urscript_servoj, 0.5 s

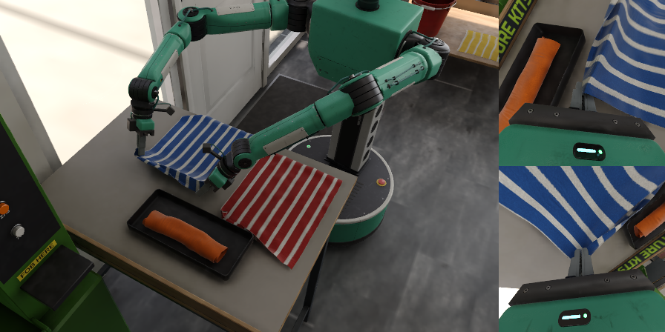R joints 90 46 -95 65 -89 60 -136, 809 -390 881, 41 14 -90, 35 89 30, 2. L joints 103 -7 -138 56 -49 18 -28, 801 -139 842, 48 -47 -74, -87 -34 -35, 2. Torso joints 538. Base. Camera 1408 500 1941, -54 -39 -75, -59 81 0
servoj([1.5751, 0.7955, -1.6508, 1.1387, -1.5483, 1.0507, -2.3652]) # right
rq_move(251) # right
servoj([1.7970, -0.1275, -2.4101, 0.9854, -0.8622, 0.3102, -0.4822]) # left
rq_move(251) # left
set_torso([0.538])
set_base([0.000, 0.000, 0.0000])

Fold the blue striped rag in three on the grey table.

servoj([1.5610, 0.7609, -1.6455, 1.0777, -1.5408, 1.0448, -2.3852]) # right
rq_move(186) # right
servoj([1.7955, -0.1230, -2.4077, 0.9861, -0.8625, 0.3126, -0.4867]) # left
rq_move(195) # left
